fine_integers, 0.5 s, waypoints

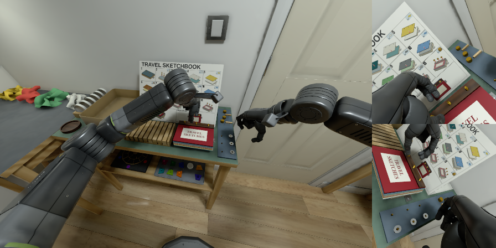R 514 -202 899, 0 0 -100, 87 49 0, 33, tips 16 10 118, 17 72 108, 6 44 75, -10 40 66, -22 39 60. L 589 5 913, 4 1 -100, -97 23 -4, 31, tips 15 -23 124, 23 -69 125, 6 -69 125, -10 -42 58, -22 -41 52. Base. Head 4 33. Camera 173 4 1258, 73 6 -68, 7 -100 -1
51449,-20247,89893,-15797,-27139,-45,3306,1566,968,11840,1663,7169,10776,592,4381,7464,-975,4027,6603,-2166,3911,5979,58895,480,91270,-19217,24385,-336,3060,1465,-2350,12446,2349,-6907,12543,584,-6912,12537,-985,-4158,5796,-2215,-4145,5236,0,0,0,678,5713

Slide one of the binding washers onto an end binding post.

52270,-18495,86842,-17278,-26194,-73,1803,1651,2021,10600,1751,6435,10675,592,4380,7363,-982,4044,6548,-2066,3911,5879,56037,7739,95433,-13689,26615,-346,3046,1473,-2411,12448,2343,-6877,12549,579,-6879,12538,-985,-4049,6359,-2144,-3879,5943,2,11,-1,677,5715
